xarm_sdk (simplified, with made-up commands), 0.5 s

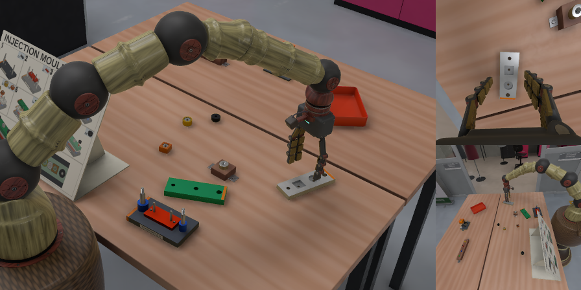R 769 -166 80, -2 0 -100, 5 100 0, 79. Base. Camera -245 -981 1100, 52 60 -61, 78 -62 5
arm.set_servo_cartesian([769.0, -166.1, 79.9, -179.9, -1.1, 177.3])
arm.set_gripper_position(508)
base.move(0.0, 0.0, 0.0)

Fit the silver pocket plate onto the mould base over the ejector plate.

arm.set_servo_cartesian([785.3, -168.7, 78.1, -179.8, -0.5, 172.0])
base.move(0.2, 0.2, 0.0)
